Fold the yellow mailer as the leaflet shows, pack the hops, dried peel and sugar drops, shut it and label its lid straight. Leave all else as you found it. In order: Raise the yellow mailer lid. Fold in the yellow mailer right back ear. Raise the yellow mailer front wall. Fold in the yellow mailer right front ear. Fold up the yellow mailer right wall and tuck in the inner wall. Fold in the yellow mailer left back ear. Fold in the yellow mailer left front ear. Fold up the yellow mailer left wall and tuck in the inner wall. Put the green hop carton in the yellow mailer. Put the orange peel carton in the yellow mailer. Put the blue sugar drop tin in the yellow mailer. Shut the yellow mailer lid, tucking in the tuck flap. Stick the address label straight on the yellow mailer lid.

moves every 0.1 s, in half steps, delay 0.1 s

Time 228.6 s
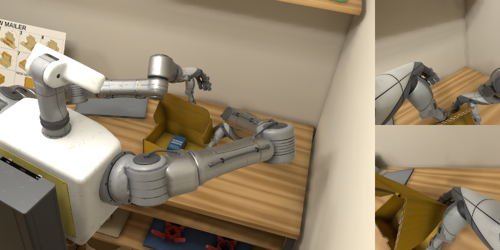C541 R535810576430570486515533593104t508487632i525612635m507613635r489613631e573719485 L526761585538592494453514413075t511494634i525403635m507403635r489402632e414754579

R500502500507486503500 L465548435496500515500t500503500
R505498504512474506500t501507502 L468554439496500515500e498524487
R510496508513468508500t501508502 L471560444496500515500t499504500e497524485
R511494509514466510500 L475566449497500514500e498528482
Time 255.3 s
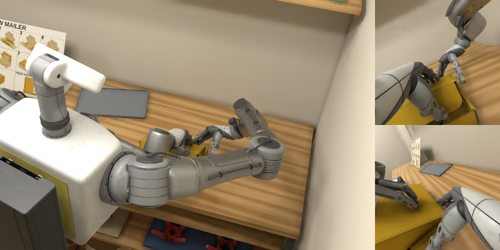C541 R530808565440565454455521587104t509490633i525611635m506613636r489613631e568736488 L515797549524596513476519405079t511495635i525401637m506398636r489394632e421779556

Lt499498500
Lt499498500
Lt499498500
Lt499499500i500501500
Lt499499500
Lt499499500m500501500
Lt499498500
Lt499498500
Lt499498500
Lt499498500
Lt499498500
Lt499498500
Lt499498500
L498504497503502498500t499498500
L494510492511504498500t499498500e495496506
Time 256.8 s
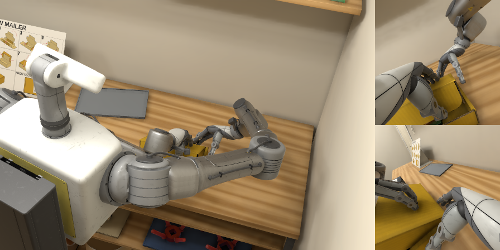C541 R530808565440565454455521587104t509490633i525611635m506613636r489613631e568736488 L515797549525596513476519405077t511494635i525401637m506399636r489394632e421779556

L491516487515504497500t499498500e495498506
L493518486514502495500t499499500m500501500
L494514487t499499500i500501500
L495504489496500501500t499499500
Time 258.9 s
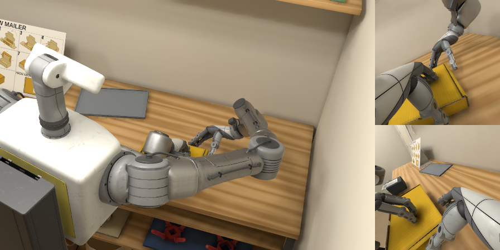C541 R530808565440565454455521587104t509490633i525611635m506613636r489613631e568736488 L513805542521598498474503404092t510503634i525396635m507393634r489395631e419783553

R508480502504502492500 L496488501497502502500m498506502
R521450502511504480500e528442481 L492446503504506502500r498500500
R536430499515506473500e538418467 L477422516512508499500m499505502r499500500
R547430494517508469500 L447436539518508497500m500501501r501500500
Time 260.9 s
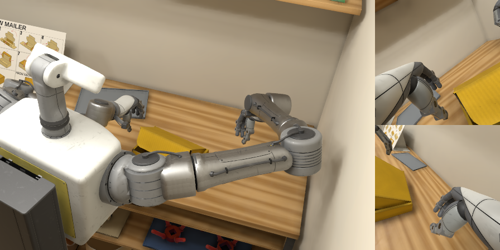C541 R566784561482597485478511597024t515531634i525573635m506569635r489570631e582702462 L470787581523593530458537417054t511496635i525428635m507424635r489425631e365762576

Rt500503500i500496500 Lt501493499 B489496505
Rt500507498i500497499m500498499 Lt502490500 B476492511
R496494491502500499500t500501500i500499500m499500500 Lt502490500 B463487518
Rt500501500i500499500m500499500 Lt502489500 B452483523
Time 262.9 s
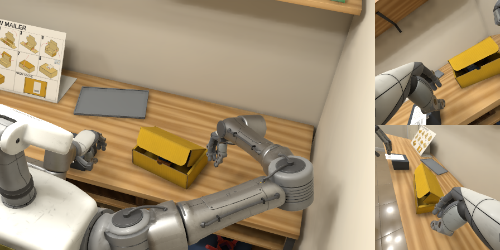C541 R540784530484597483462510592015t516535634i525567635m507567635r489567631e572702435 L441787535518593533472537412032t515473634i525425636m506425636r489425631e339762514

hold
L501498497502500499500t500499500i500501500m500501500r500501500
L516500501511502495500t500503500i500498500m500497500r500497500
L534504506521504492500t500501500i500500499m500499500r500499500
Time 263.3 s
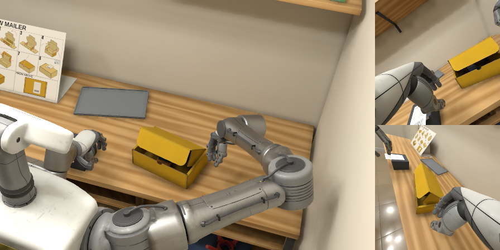C541 R539784530484597483462511592015t516535634i525567635m507567635r489567631e572702435 L442787535519592534472538412031t515473634i525425636m506425636r489425631e339762514

L542506509526504490500t499504500i500496500m500496500r500496500
L544508508528504489500t500501500i500499500m500500499r499500500
L543506506528504489500t499504500i500496500m500497500r500497500e530518497
L543506506526504490500t500501500i500499500m500499500r500499500e529516500
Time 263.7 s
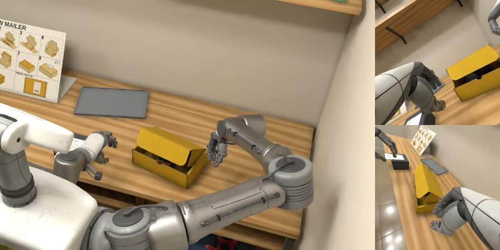C541 R540785531484597482462511592015t516535634i525567635m507567635r489567631e572702435 L452788538526583550473556422037t514476634i525423636m506423635r488422631e345767512

L541506507526504490500t499504500i500496500m500496501r500496500e530516499
R495496504 L541506507528506489500t500501500i500499500m500499500r500499500e530516497
R487486533499498498500 L540504505528506489500t499504500i500496500m500496500r500496500e532514498
R475476563497498495500i500499500m500499500r500499500 L542506504525506488500t500500499i501500500m500499500r501500500e534514497
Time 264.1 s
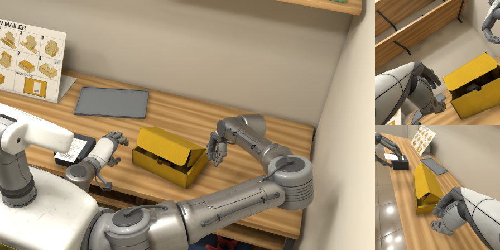C541 R539784532485597482462511592015t516535634i525567635m507567635r489567631e572702435 L461789540533569565475572436043t514479634i525420636m506420636r488419631e352771512

R467470580497496493500t500503499i500498499 L540506505525504488500t499503500i500497500m500496500r500497500e537512498
R464470583497496493500t500501500i500499500r500499500 L540506505526504490500t500501500i500499500m500499500r500499500e539510499
R458476580497498493500t500502500i500498500r500499500 L539506504526506490500t499504500i500496500m500496500r500496500e539508499
R451486574497498493500t500508498i499496499m500498499r500499500 L538506502526506490500t500501500i500499500m500499500r500499500e539508499
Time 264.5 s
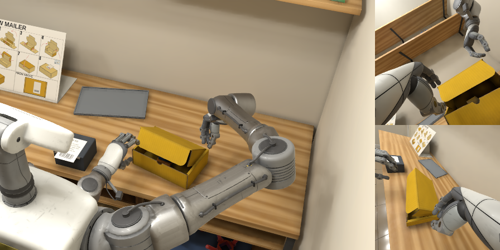C541 R533779548489597479460515591013t516536634i525565635m507566635r489566631e564702450 L471789542540552575479585452048t513481634i525417636m507417636r489417631e360774511

R441502561497496493500t500500501i500499500m500499500 L538506502526504490500t499504500i500496500m500496500r500496500e544508499
R430516553499496494500t500503500i500498500m500499500r500499500 L540506501526504490500t500501500i500499500m500499500r500499500e548506499
R424526545499496494500t499496502i501502501m500500501 L540506501526506490500t499504500i500496500m500496500r500496500
R426528535499498494500 L539506503524506491500t499506500i500494500m500494500r500494500
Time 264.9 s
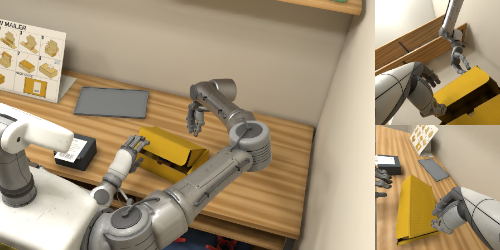C541 R521780562493597476459519589008t517539634i525563635m507565635r489565631e552704466 L480790543545534583485594470054t513484634i525414636m507414636r489414631e369776511

R450526515t500498500i500501500 L532504516514504493500t498510500i500490500m500491500r500490500
R476520496501500497500 L525500530t498511500i500489500m500489500r500489500
R490518483 L524498537
R493516481 L523498540
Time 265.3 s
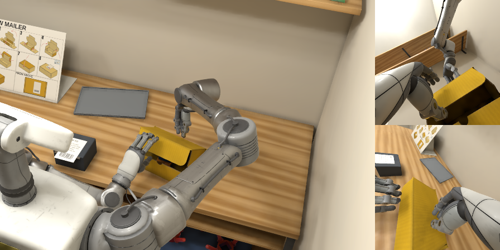C541 R512786564496597475459521589011t516537634i525564635m507565635r489565631e545707472 L487791548548524584488597479075t511495634i525403636m507403636r489403631e377776510

L522500541
R497502495 L521500539500500500500e531486510
L511498523
hold
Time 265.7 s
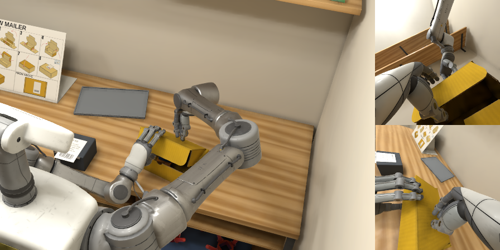C541 R511788563496597476459521589011t516537634i525564635m507565635r489565631e546708471 L492792557548524584488597479080t511497634i525401636m507401636r489401631e382774512

hold
R496496497 L498498496
L499496498
R498500496 L497484495
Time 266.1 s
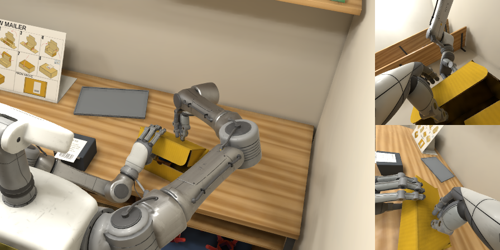C541 R511788563496597476459521589011t516537634i525564635m507565635r489565631e546708471 L492791557548524584488597479080t511497634i525401636m507401636r489401631e383773512

R497502495500498500500 L495472489
R496504491 L491478480500498500500
R492506488e495502504 L486490476
R491512486t500499501 L485498474
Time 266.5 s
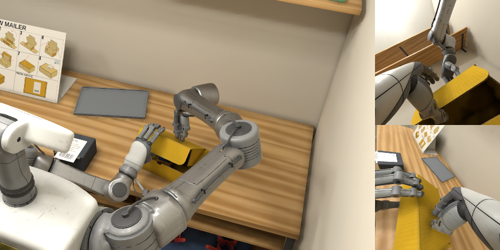C541 R511788562496597475458521588010t516538634i525564635m507565635r489565631e546708471 L491788554548525584488597479082t510499634i525401636m507401636r489401631e381773513

R491514486 L486500476t500497500
R493516486 L487506477
R494514487 L489506481t501496500
R492516488 L490508483
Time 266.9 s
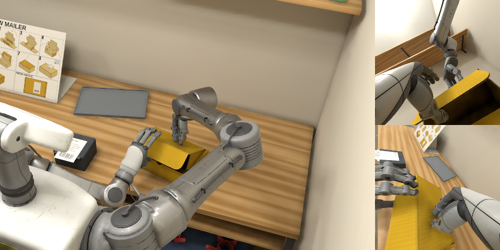C541 R510791560496597475458521588010t517538634i525564635m507565635r489565631e547708470 L488789549548524584488597479081t511498634i525401636m507401636r489401631e379774511

R492516488t500498501 L490506485
L495504489
Rt500498500 Lt500497500
hold
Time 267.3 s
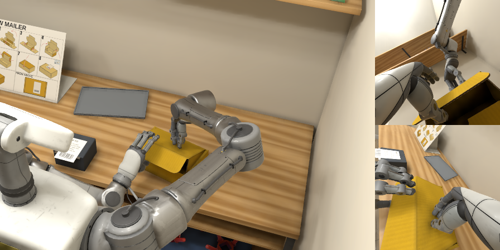C541 R509793559496597476458521588010t516538635i525564635m507565635r489565631e548709470 L486790547548524585488597479080t511498634i525401636m507401636r489401631e377776510

hold
R497504488500502500500t500498500 L495498494500502500500
R494506483 L491500486
R492508484500502500500 L491502486500502500500
R495510489 L493504490t500498501
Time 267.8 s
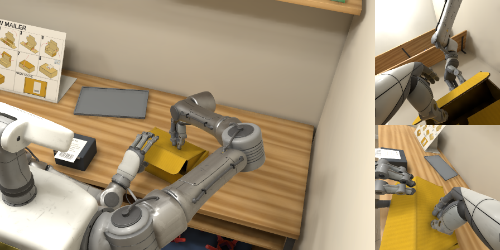C541 R508794557496597476458521589011t516536634i524563635m507565635r489565631e548709469 L486791546548524584488597479080t511497633i525401636m507401636r489401631e376776510

Ri501502501 L495502494
R498504496 L499500498
R501490502t500501500 L504498509e511494508
R503478507 L511496519
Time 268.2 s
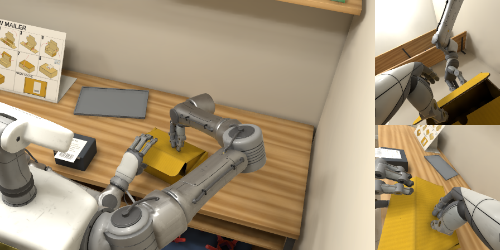C541 R508795557496597476459520589011t516536634i525563635m507565635r489565631e549709469 L485791544549524584488597479080t511497634i525401636m507401636r489401631e376777509

R506472513 L513486523
R508472516i500502501e484490514 L511480519
R510472515i499500500 L507480514t500501500
R509474514 L505486511
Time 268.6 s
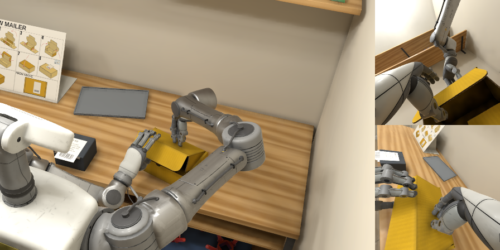C541 R510790559496597475459521589012t516537634i525565636m507565635r489565631e548707470 L488789549549524584488597479078t511495634i525401636m507401636r489401631e378774512

R505484506i500499499 L503492505
L501496502
hold
hold
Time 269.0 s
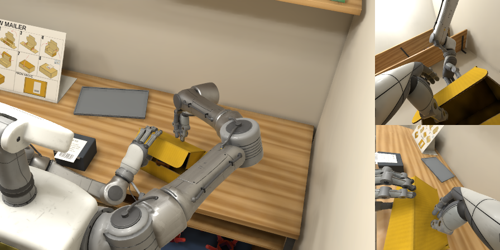C541 R511787562496597475459521589011t516537634i525564635m507565635r489565631e547706471 L489788551549524584488597479079t511496634i525401636m507401636r489401631e379773512

hold
hold
L498498496
hold
L498498496
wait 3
R491508482500502500500 L492492488500502500500
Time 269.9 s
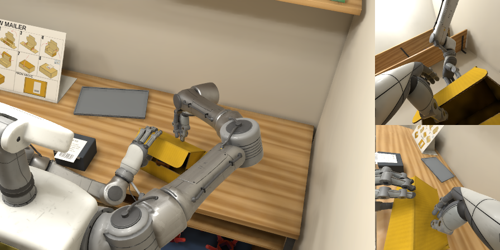C541 R511787562496597475459521589011t516537634i525564635m507565635r489565631e547706471 L489788550549524584488597479079t511496634i525401636m507401636r489401631e378774512

R485520469500504500500 L487488477500504500500
R485524469 L484494470
R487524477 L483502468
R490526483 L484506475
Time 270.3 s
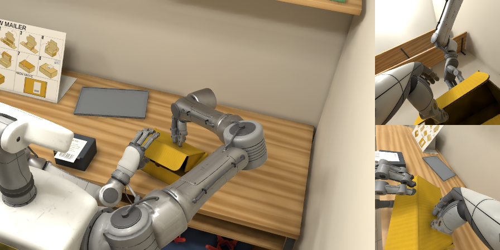C541 R509791557496597476461521590011t516537634i525564635m507565635r489565631e549706469 L486787546550525583487597479081t511499634i525401636m507401636r489401631e375774512

R490526485 L486506480t500498500e495504498
R493522486 L490502485
R495520489 L494498487t501497500
R496516491 L496496491t501496500
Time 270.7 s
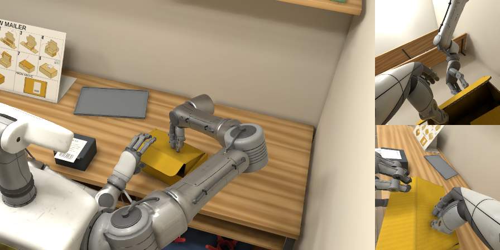C541 R507795555495597476461520590011t516537634i525564635m507565635r489565631e550708468 L483788542550525583487597479083t510500634i525401636m507401636r489401631e373775511

R496512491i500500501 L497496495t501495500
R497508493
R498504496
R502492499 L503504505
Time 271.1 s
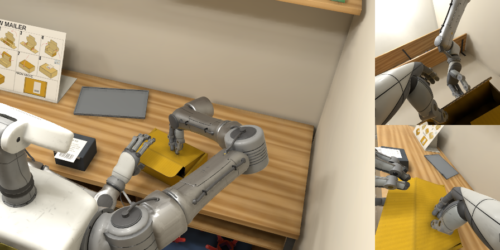C541 R507796554495597476461520590011t516537634i525564636m507565635r489565631e550709468 L483788541550525583487597479080t511497633i525401636m507401636r489401631e373776511

R504478505 L507512510
R508468512e488486512 L509502514t500498501
R510466515 L509488514t500500501
R512462521 L506478513t500502500
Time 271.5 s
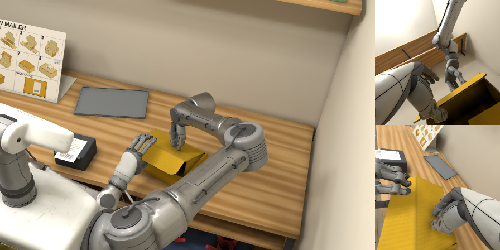C541 R509792556495597476461521590011t516537634i525564636m507565635r489565631e550707468 L485789543550524583487597479078t511495634i525401636m507401636r489401631e374776511

R513462523 L504476509
R507474514 L502484504
R500488504 L500492500
hold
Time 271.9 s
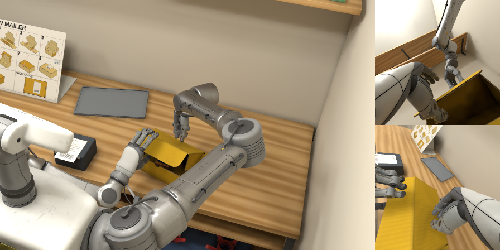C541 R511786560495597475460521589011t516537634i525564636m507565635r489565631e548705469 L486786545550525583487597479080t511497634i525401636m507401636r489401631e375774512

hold
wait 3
R501500497
hold
hold
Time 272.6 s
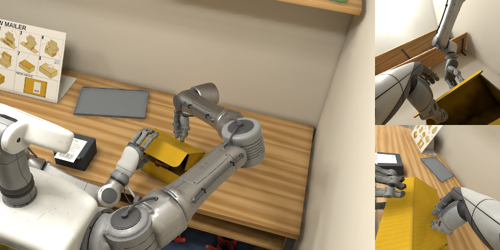C541 R511787560495597475460521589011t516537634i525564636m507565635r489565631e548705470 L486786545550524583487597479080t511497634i525401636m507401636r489401631e375774512

hold
R507496497502504504500t500498500i500503500m500502500r500502500 L492492475487504506500e486492504
R516494497502508510500t500499500i500502500m500501500 L489486454476508514500
R522492494502510513500t499495500i500505500m500504500r500505500 L496482460470508516500
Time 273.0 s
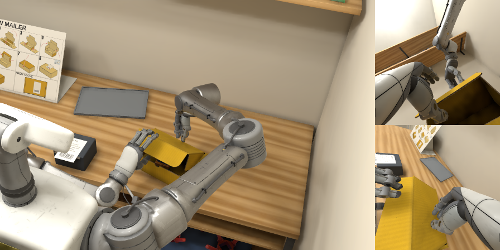C541 R512786560493597476462520590013t516536634i525565636m507565635r489566631e548705469 L485785542551531580484595473080t511497634i525401636m507401636r489401631e373774513

R522494494502510513500t500499500i500501500m500501500r500501500 L508482479469506515500m500501500
R521496497502510513500t499496500i500504500m500504500r500504500 L515480490469504515500
R521498497502510513500t500499500i500501500m500501500r500501500 L518480496469504515500e511482515
R521498497502510513500t499496500i500504500m500504500r500504500 L521478497467504515500e518476518
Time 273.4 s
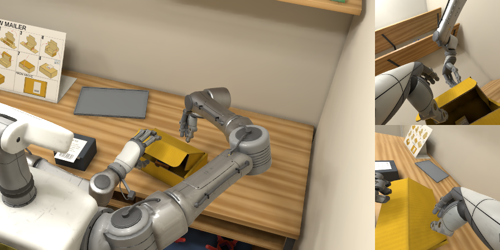C541 R516785560482596478467515593019t516533634i525569636m507568635r489569631e552707466 L487782537549554568472584454079t511497634i525401636m507401636r489400631e370772514

R520500495502510513500t500499500i500500499m500501500r500501500 L521476499467502514500i500501500e522476518
R518500496503510512500t499496500i500504500m500504500r500503500 L521480499468502513500e525476519
R517504494503510512500t500499500i500501500m500501500r500501500 L522480500469504515500
R516504497502510513500t499496500i500504500m500504500r500504500 L524482504469504515500
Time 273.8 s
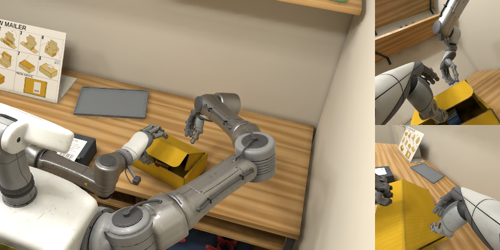C541 R521786560472594481473511596025t515530634i525571635m507572635r489572631e555710462 L492780537544574552463567436079t511497634i525402636m507401636r489400631e375767518

R516508497502510513500t500499500i500501500m500501500r500501500 L527484505467504515500t500499500r500501500
R515510495502510513500t499496500i500504500m500504500r500504500 L528486507467502515500
R515510495502510513500t500499500i500501500m500501500r500501500 L527486510467502515500e536458520
R515512495502508513500t499496500i500504500m500504500r500504500 L527492510469504515500e534456519
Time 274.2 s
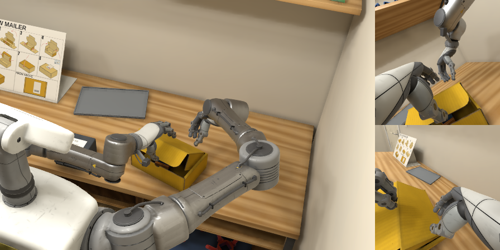C541 R524788559462591484479508597031t515527634i525574636m507575636r489575631e558714459 L498778538536588531454545423078t511496634i525402636m507401636r489401631e381761521

R514510496503508512500t500499500i500501500m500501500r500501500 L526498512469504515500m500501500e534462515
R513512494503510512500t499496500i500504500m500504500r500504500 L525508515467502514500e534468511
R511512495502510513500t500499500i500501500m500501500r500501500 L526516517467502514500e533470509
R511512495502510513500t499496500i500504500m500504500r500504500 L524522517469504515500
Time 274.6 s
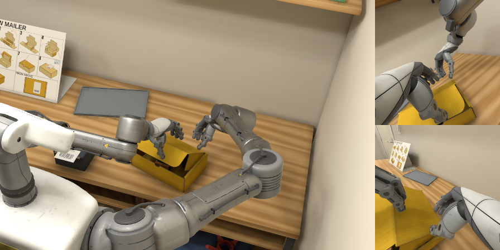C541 R527791559453588489485504599037t514524634i525577636m507578636r489578632e560718456 L504779540526596508449521417078t511496634i525402636m507402636r489401631e389753525

R511512495502510513500t500499500i500501500m500501500r500501500 L521524517471504514500
R511512495502510513500t499496500i500504500m500504500r500503500 L511514510481502507500
R509512496502510513500t500499500i500501500m499500500r500500499
R506512495503510512500t499496500i500504500m500503500r500503500
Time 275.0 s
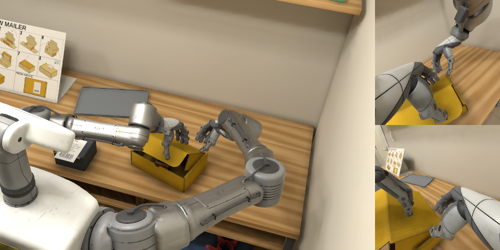C541 R530794559444583493491502600043t514521634i525581636m507581636r489581632e561723453 L507784542518598490446502416078t511496634i525402636m507402636r489401631e395748525

R506512495503510512500t500499500i500501500m500500499r500501500
R506514495501508511500t499496500i500504500m500504500r500504500
R505518496501508511500t500499500i499500500m500501500r500501500
R503522496t499496500i500503500m500504500r500504500
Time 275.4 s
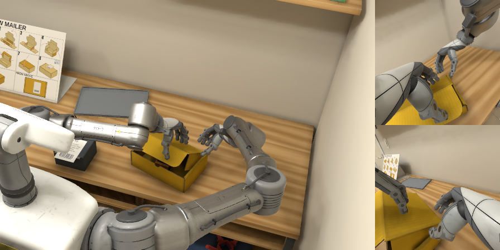C541 R532797558437578498498501600048t513519634i525584636m506583635r489584631e562728451 L507784542519598491446502416078t511496634i525402636m507402636r489401631e395748525

R503526496t500499500i500501500m500501500r500501500
R498530496t499496500i500504500m500504500r500504500e485522510
R496532495t500499500i500501500m500501500r500501500e485522510
R496530495t499496500i500504500m500504500r500504500e485524510
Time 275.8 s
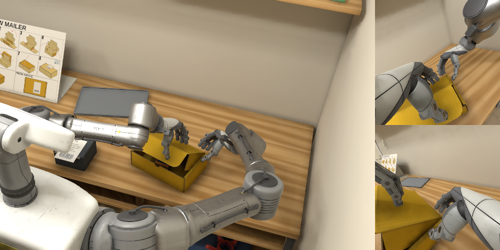C541 R532803558436577499499500600054t513516634i525586636m506586635r488587631e561733451 L507784542519598491446502416078t511496634i525402636m507402636r489401631e395748525

R492532493t500499500i500501500m500501500r500501500e485528510
R488536488t499496500i500504500m500504500r500504500e487526506
R482540482500500500500t499494500i499507500m500506500r500506500
R482538484t498490499i498510500m500510500r500510500
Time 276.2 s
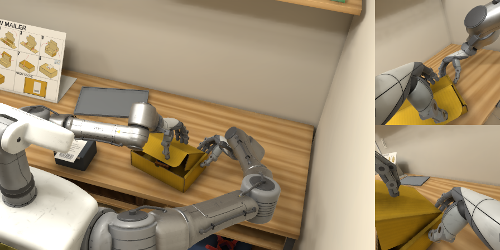C541 R531810556436577500500499600061t512513634i526591635m507589635r488590631e559737451 L507783542519598491446503416078t511496634i525402636m507402636r489401631e395748525

Rt498489499i499512499m500511500r500511500
Rt498489500i500511500m500511500r500511500
Rt498489500i500508500m500511500r500511500
Ri501505501
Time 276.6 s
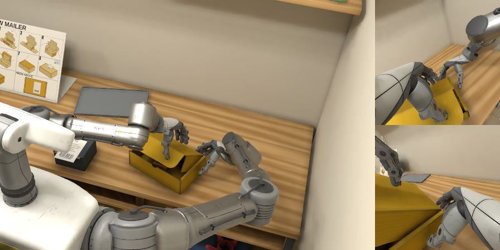C541 R530813556436576500499500600088t510499634i524605635m507602635r488603631e559739450 L507784542519598491446502416078t511496634i525402636m507402636r489401631e395748525

hold
R496496497i500501500
hold
hold
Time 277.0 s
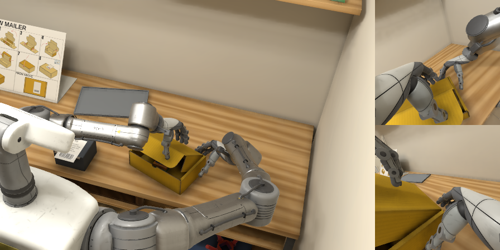C541 R530813556436576500499500600098t509494634i525608636m507608635r488609631e559739450 L507784542519598491446502416078t511496634i525402636m507402636r489401631e395748525

hold
R495496494 L493500494500502500500
R491498491 L488502493500506500500
R490498487 L485502492500508500500
R490496487 L485502492502506499500
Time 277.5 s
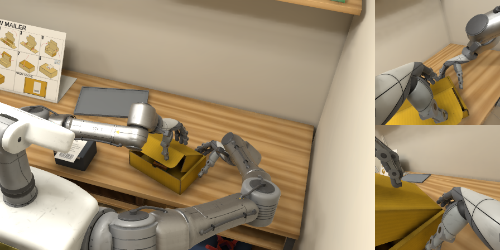C541 R529813555436576500499500600098t509494634i525609635m507608635r488609631e560739449 L506784542518598490444502417078t511496634i525402636m507402636r489401631e393749526

R494496492 L487508491505504496500
L489516490510502493500
R496498497 L492518493515500490500
L494518492515500489500
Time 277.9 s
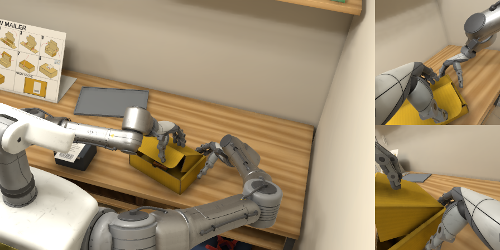C541 R529813553436577500499500600098t509494634i525609635m507608635r488609631e561738448 L504786540521598494442507419078t511496634i525402636m507402636r489401631e390752525

L494520492515500489500
L495520494515500489500
L496518497515500489500e487528486
L501518502513500490500e490524487
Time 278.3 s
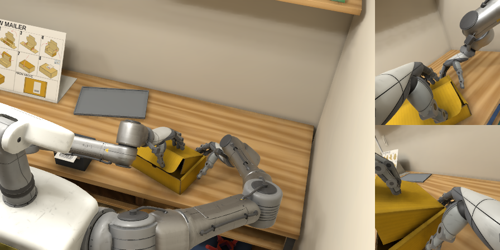C541 R528813553436576500499500600098t509494634i525609635m507608635r488609631e561738448 L504790539528596504443520420078t511496634i525402636m507402636r489401631e386759522

L503518507510500493500e497518488
L509514514e506510493
L511510519498500501500t500499501e513496500
L512504521493500503500e520486506
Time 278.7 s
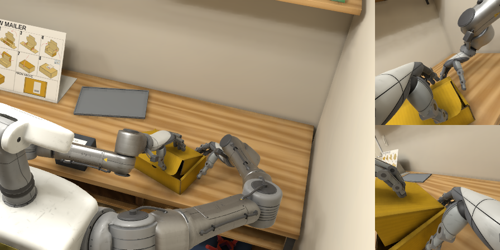C541 R528813553436576500499500600098t509494634i525609635m507608635r488609631e561738448 L505794541533594511444529422078t511497634i525402636m507402636r489401631e385762520

L509498514495500503500t500498501e516486506
Lt500497500
Ri500499500 L497498499
Lt501496500
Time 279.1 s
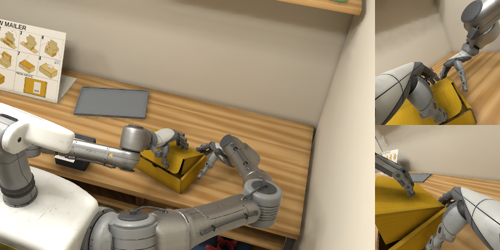C541 R528813553436576500499500600098t509494634i525609635m507608635r488609631e561738448 L507795544531595508443525421079t511497634i525402636m507402636r489401631e388760521

L498500501
Ri501498501 L499504503502500499500
L502510504504498498500
L503516505498498501500
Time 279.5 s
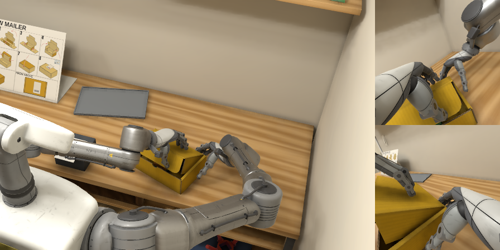C541 R528813553436576500499500600098t509494634i524609635m507608635r488609631e561738448 L507795544531595508444525421077t511496634i525402636m507402636r489401631e388761521

L503518507489500505500
L503510505
L498502501496500502500t500498500
Ri500498500 L497500499
